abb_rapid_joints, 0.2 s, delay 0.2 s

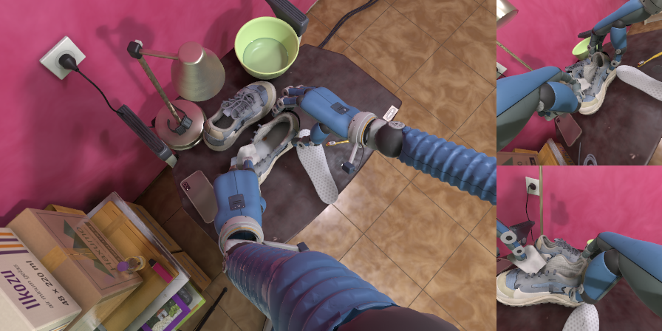R joints 89 -8 40 49 62 -8 -93, 836 237 99, 1 46 -89, 82 50 27, 79, tips 26 24 198, 37 128 200, 7 130 200, -22 124 194. L joints 127 -5 -14 124 -10 37 22, 617 367 134, 4 1 -100, -98 -20 -4, 0, tips 56 -124 151, 51 -176 193, 9 -64 103, -18 -60 95. Torso joints 325. Camera 509 354 1019, 22 1 -98, 0 -100 -1
T_ROB_R: MoveAbsJ [88.6,-7.7,40.0,49.0,61.6,-7.7,-93.3], vmax, fine, tool0;
T_ROB_R: g_MoveTo 78.7;
T_ROB_R: Set_thumb [26.4,24.2,197.8];
T_ROB_R: Set_index [36.7,127.5,199.8];
T_ROB_R: Set_middle [6.7,130.1,199.8];
T_ROB_R: Set_ring [-21.7,123.6,193.7];
T_ROB_L: MoveAbsJ [126.7,-5.1,-13.5,124.3,-9.9,36.6,22.3], vmax, fine, tool0;
T_ROB_L: g_MoveTo 0.0;
T_ROB_L: Set_thumb [56.0,-123.5,151.5];
T_ROB_L: Set_index [51.4,-175.5,193.4];
T_ROB_L: Set_middle [9.3,-64.5,103.0];
T_ROB_L: Set_ring [-18.2,-60.5,94.7];
Set_torso [325.1];

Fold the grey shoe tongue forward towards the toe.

T_ROB_R: MoveAbsJ [88.7,-7.8,39.8,49.0,61.6,-7.8,-93.1], vmax, fine, tool0;
T_ROB_R: g_MoveTo 63.9;
T_ROB_R: Set_thumb [26.6,32.8,197.1];
T_ROB_R: Set_index [36.8,121.8,199.6];
T_ROB_R: Set_middle [6.9,126.4,199.3];
T_ROB_R: Set_ring [-21.7,124.2,193.7];
T_ROB_L: MoveAbsJ [126.8,-5.0,-13.5,124.2,-10.0,36.5,22.3], vmax, fine, tool0;
T_ROB_L: Set_thumb [55.6,-124.3,150.5];
T_ROB_L: Set_index [49.4,-175.5,193.4];
T_ROB_L: Set_middle [9.3,-64.5,102.9];
T_ROB_L: Set_ring [-18.2,-60.6,94.5];
